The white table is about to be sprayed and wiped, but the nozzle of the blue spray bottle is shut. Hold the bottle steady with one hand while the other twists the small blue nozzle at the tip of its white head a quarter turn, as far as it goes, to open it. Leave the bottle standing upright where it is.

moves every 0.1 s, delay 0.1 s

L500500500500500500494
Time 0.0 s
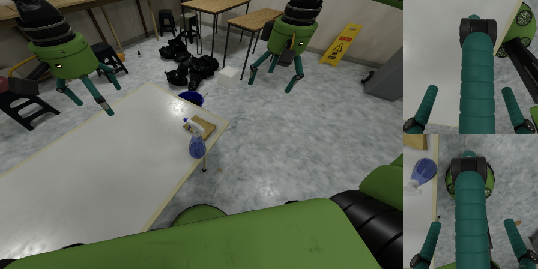C555 R547558336500600500598500518102e598513290 L433559315500600500598500518102e389515262

R498507497500501502500 L501502502500498498500
R495517493500501506500 L502505506501495496494
R490532487500502511500 L504510511502490492500
R485545482500503517500 L506514516503485489496
R482554479501505521500 L507516519504482487500
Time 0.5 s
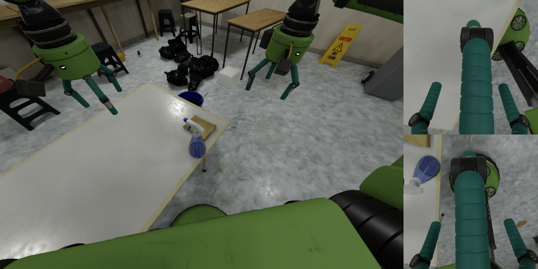C555 R545564334493600500598507517102e601515289 L434561317505600501597495524090e388516263

R480559477501506523500e533540479 L507518521505481485496
R478559478502506524500 L508518521506481485500
R477557479503506524500 L508518521507481484496
R476554481503507524500 L508518520508481484500
R476551483504507524500 L508519520508481484496
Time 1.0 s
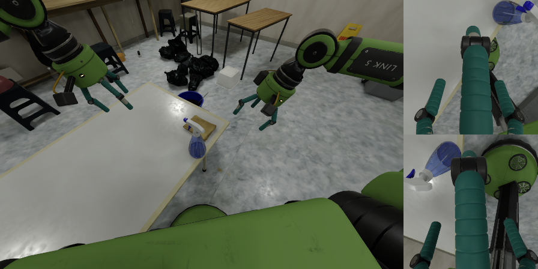C555 R538584327467594503594533510102e612531282 L436567324521597510587477544080e384522261

R477547486505507523500 L509519520509481484500
R477543489506507523500 L510520519509482484496
R477540491507507523500 L510520518510483483500
R476537493508507523500e507526486 L510520517510484483497e489517488
R477534496509506523500e504522491 L511520515510484482500
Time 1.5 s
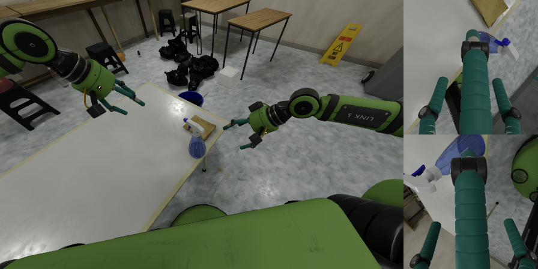C555 R528604321438577514578562505102e619544274 L440575332538587531563451560070e380529258

R477532498509506522500e499520499 L512521513511485482496
R478530500510506522500e496517507 L514521511511487481500
R477528501510506522500 L515522509512488481496
R477526502511506522500 L515522506512490480500
R477525502511506522500e486527523 L516522504513491479496
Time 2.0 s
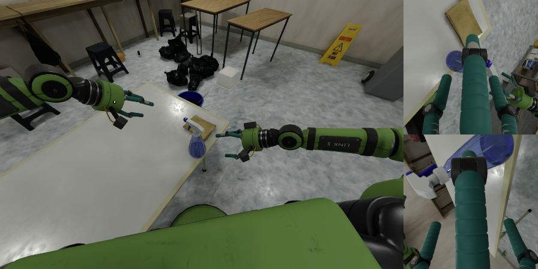C555 R519616320420552528556582508102e619552274 L445583338549571551537430561061e376537253

R478524503511505522500e483531525 L517521501512492478500
R477522503511505522500 L519521498512494477496
R479519502510504520500 L520519495511496479500
R482515502508504517500 L518517493509498482500
R488511501506503512500 L512512494506499487500
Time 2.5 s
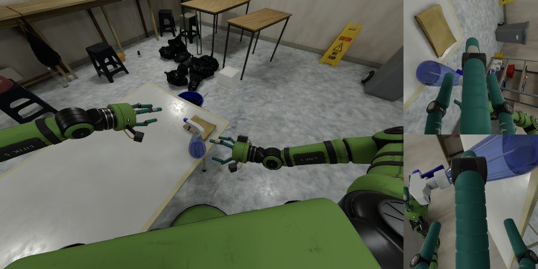C555 R510624321411526538534593516102e612564284 L451591338559548565511415552053e373548249

R493506501
hold
L501500500501500499500
hold
R500500500
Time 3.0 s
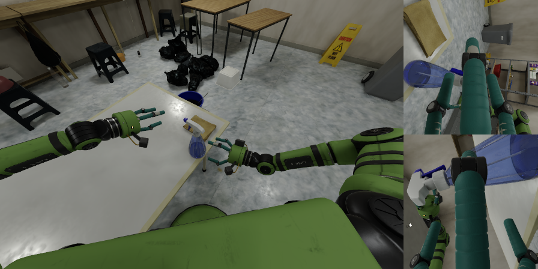C555 R507627321410514541524595521102e607570287 L454594336563537568501412547053e373556247

L500500500
R495500502 L502502499501500498500
R486500507 L505504498502500496496
R476500511 L508508496503500492500
R468500515 L510511495504500489500
R465501517 L512513493505501486500
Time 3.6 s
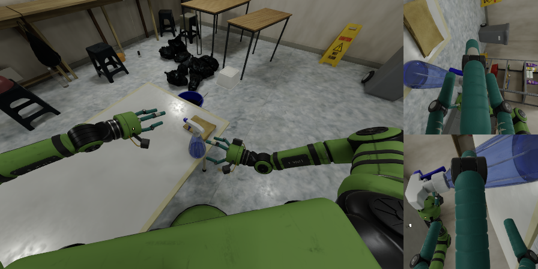C555 R504627323410514541524595521102e605571289 L455595336565533569498411545049e373560246

R463500518 L513514492505501485497
R467500515e475510519 L513514491505501484500
R472500513500500500496 L514514490505501484500
R482501509 L514515490504501484500e513537488
R491503506500500500489 L514515489504501484496e513532491
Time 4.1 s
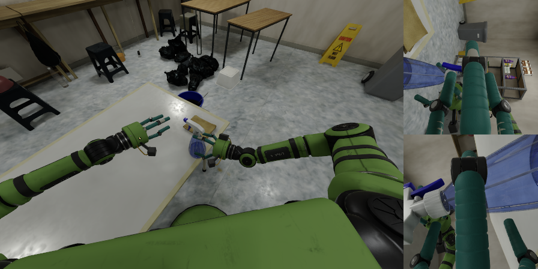C555 R491627329410514541524595521101e596575296 L461600333571516569481410540046e377576241

R497504504 L517512496503501486500
R500504503500500500483 L522508506502500490500
R501504502 L524504515501500494500
L524502519
L518502516
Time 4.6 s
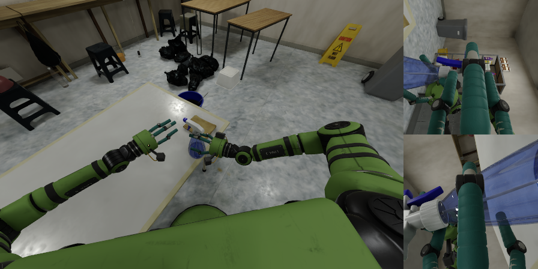C555 R489628331410514541524595521078e594576298 L468605333573500569466413536042e383588242

L511501510500500500497
hold
R500503500499500500506
hold
hold
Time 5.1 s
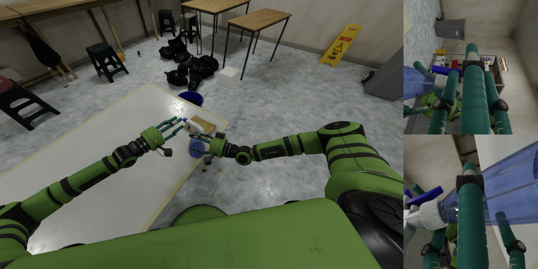C555 R489628331410514541524595521077e594576298 L473605337573500569466413536039e386591246

hold
hold
L505501507499500500492
L510501513499499500500
L513501516
